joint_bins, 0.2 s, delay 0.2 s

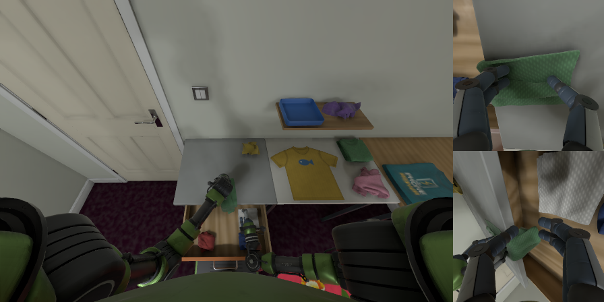R joints -85 -33 90 -92 -79 -52, 296 -97 790, 71 13 -69, -70 -1 -71, 31, tips 0 -25 146, 12 24 147, -12 23 146. L joints -36 -5 97 -25 -60 -139, 431 15 818, -1 0 -100, 100 -2 -1, 62, tips 0 40 146, 12 -39 147, -12 -39 147. Torso joints 705. Base. Head 0 55. Camera 104 -1 1700, 57 0 -82, 0 -100 0

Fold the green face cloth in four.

128 128 128 128 128 128 64 128 128 128 128 128 128 128 128 128 130 131 125 129 129 126 127 128 128 128 128 128 128 128 128 128 128 128 128 128 128 128
